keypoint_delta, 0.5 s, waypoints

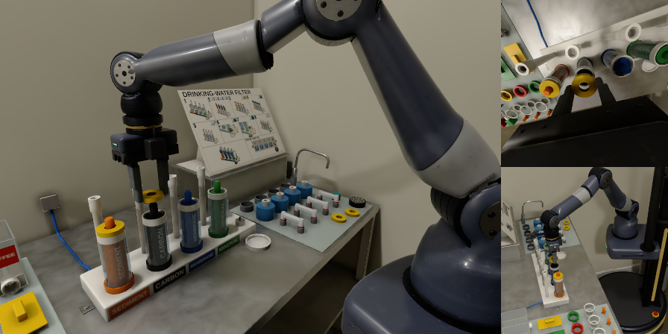R -196 217 504, 0 100 0, 67 0 74, 44. Base. Camera 418, 0 31 95, 100 -1 0

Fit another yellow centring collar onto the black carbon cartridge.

R501529499506499508493499493 B500500500
